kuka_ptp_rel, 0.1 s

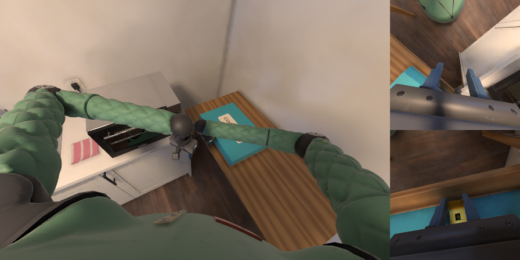R joints 56 20 -95 92 41 -89 133, 680 14 34, 20 -27 -94, 80 60 0, 32. L joints 67 48 -95 140 62 -88 76, 442 122 263, 0 0 -100, 30 96 0, 50. Torso joints 922. Base. Camera 138 16 872, 59 11 -80, 18 -98 0

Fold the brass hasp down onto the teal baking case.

R: PTP_REL {A1 -0.01, A2 0.11, A3 0.07, A4 -0.27, A5 -0.01, A6 0.24, A7 -0.29}
R: GRIP(29.5)
